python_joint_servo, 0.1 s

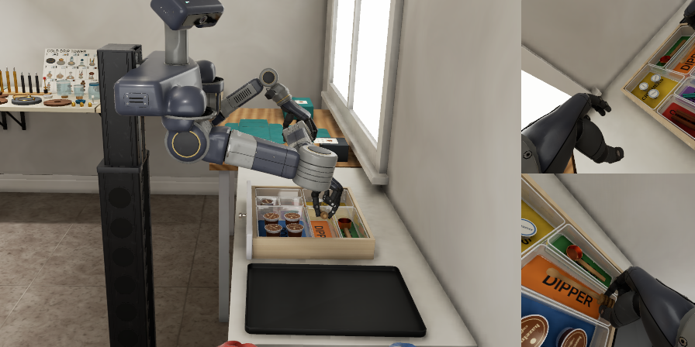R joints 3 79 -92 92 49 -104 87, 442 7 881, -15 -25 -96, 98 -12 -12, 7, tips 15 31 124, 15 62 125, 7 45 63, -10 43 56, -22 42 51. L joints 93 62 -58 106 77 -90 -15, 397 421 982, 0 0 -100, -97 26 0, 70, tips 15 -4 124, 24 -89 126, 6 -89 125, -10 -40 66, -21 -39 60. Torso joints 540. Base. Camera 211 -1525 1531, 3 94 -33, 100 -2 2
right.servo_j([0.051, 1.374, -1.604, 1.599, 0.858, -1.811, 1.519])
right.gripper.move(0.007)
right.move_thumb(0.015, 0.031, 0.124)
right.move_index(0.015, 0.062, 0.125)
right.move_middle(0.007, 0.045, 0.063)
right.move_ring(-0.010, 0.043, 0.056)
right.move_little(-0.022, 0.042, 0.051)
left.servo_j([1.626, 1.081, -1.007, 1.847, 1.350, -1.568, -0.258])
left.gripper.move(0.070)
left.move_thumb(0.015, -0.004, 0.124)
left.move_index(0.024, -0.089, 0.126)
left.move_middle(0.006, -0.089, 0.125)
left.move_ring(-0.010, -0.040, 0.066)
left.move_little(-0.021, -0.039, 0.060)
torso.move(0.540)
base.move(0.000, 0.000, 0.000)

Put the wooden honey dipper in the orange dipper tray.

right.servo_j([0.049, 1.329, -1.650, 1.580, 0.817, -1.766, 1.539])
right.gripper.move(0.000)
right.move_thumb(0.016, 0.044, 0.120)
right.move_index(0.017, 0.051, 0.121)
right.move_ring(-0.010, 0.042, 0.056)
right.move_little(-0.022, 0.042, 0.050)
left.servo_j([1.626, 1.082, -1.007, 1.847, 1.351, -1.568, -0.257])
left.gripper.move(0.071)
left.move_middle(0.006, -0.090, 0.125)
